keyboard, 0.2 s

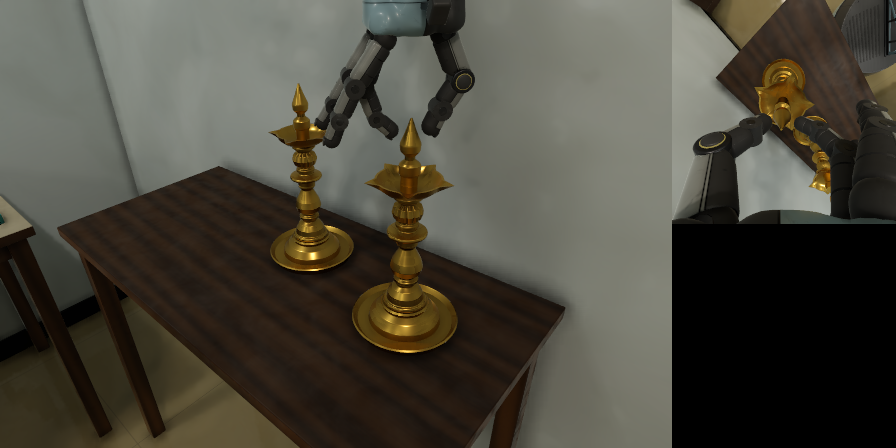R 85 185 573, 1 100 0, -100 1 -8, 29, tips 0 -28 176, 30 102 174, 0 24 177, -30 109 170. Camera 522, -2 50 86, 100 4 0

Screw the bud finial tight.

> a5 r29 s2 z21 thumb 0 -7 1 index 0 11 -8 middle 0 8 1 ring 0 7 -5
